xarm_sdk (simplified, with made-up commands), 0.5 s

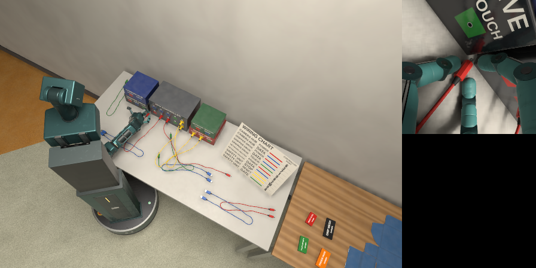R 406 -289 821, 59 -58 -56, -41 -81 42, 25, tips 0 -20 152, 18 11 153, -18 10 152. Base. Camera -630 -332 2449, 44 -17 -88, -21 -97 8
arm.set_servo_cartesian([406.3, -289.1, 820.8, 143.2, -46.0, 1.5])
arm.set_gripper_position(141)
arm.move_thumb(0.0, -20.2, 152.0)
arm.move_index(18.4, 10.6, 152.5)
arm.move_middle(-17.7, 10.2, 152.5)
base.move(0.0, 0.0, 0.0)

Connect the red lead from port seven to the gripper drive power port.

arm.set_servo_cartesian([406.5, -288.9, 818.7, 143.4, -45.8, 1.3])
arm.set_gripper_position(84)
arm.move_thumb(0.0, -16.0, 153.0)
arm.move_index(12.9, 7.3, 152.6)
arm.move_middle(-13.6, 8.2, 152.4)
